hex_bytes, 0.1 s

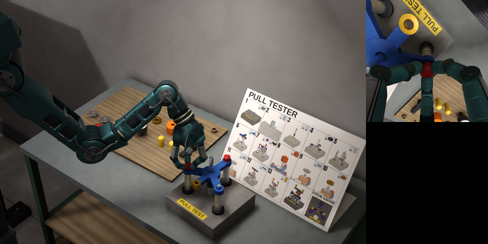R 4 1102 1233, -1 100 -2, -88 0 48, 13, tips 0 -16 151, 14 8 151, -11 6 151. Base. Camera 1271, -1 61 79, 100 1 0

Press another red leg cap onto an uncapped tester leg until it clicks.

8097FA7F6800800800D00800800800800800800800800800800800800
